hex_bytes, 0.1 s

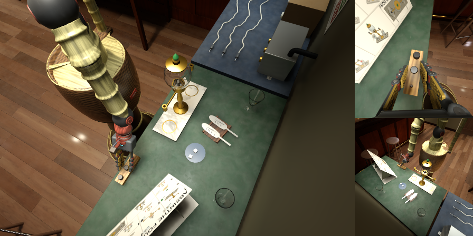R -300 954 234, -15 86 -49, -96 0 29, 36. Base. Camera 1862, -6 89 45, 100 6 0

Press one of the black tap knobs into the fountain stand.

7FA7FD80B800800800B93800800800
